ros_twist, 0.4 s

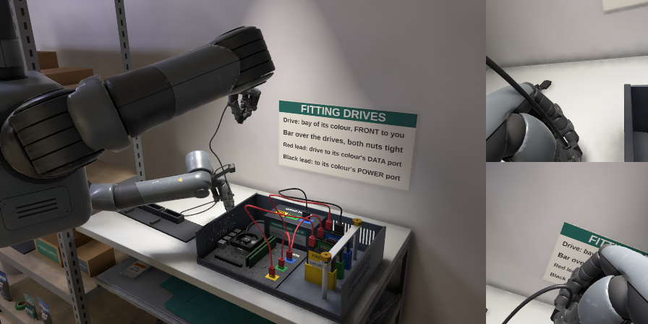R 631 173 374, 7 31 -95, 98 18 13, 1, tips 16 36 122, 24 55 125, 6 53 125, -14 42 57. L 606 219 65, 25 -19 -95, -56 -83 2, 4, tips 17 -36 124, 24 -57 124, 6 -56 125, -13 -40 66. Base. Camera 9 -790 636, 51 79 -34, 83 -55 -3

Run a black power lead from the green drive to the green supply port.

right_twist: {linear: {x: 0.003, y: -0.005, z: -0.002}, angular: {x: 0.00, y: 0.00, z: 0.00}}
right_gripper: {position: 0.000}
right_thumb: {thumb_x: 0.000, thumb_y: 0.000, thumb_z: 0.000}
right_index: {index_x: 0.000, index_y: 0.000, index_z: 0.000}
right_middle: {middle_x: 0.000, middle_y: 0.000, middle_z: -0.004}
right_ring: {ring_x: 0.000, ring_y: 0.000, ring_z: 0.000}
left_twist: {linear: {x: -0.001, y: 0.001, z: 0.003}, angular: {x: 0.00, y: 0.00, z: -0.01}}
left_gripper: {position: 0.000}
left_thumb: {thumb_x: 0.014, thumb_y: -0.070, thumb_z: -0.055}
left_index: {index_x: -0.004, index_y: 0.040, index_z: -0.022}
left_middle: {middle_x: 0.000, middle_y: 0.037, middle_z: -0.026}
left_ring: {ring_x: 0.000, ring_y: 0.000, ring_z: -0.009}
cmd_vel: {linear: {x: 0.000, y: 0.000}, angular: {z: 0.000}}
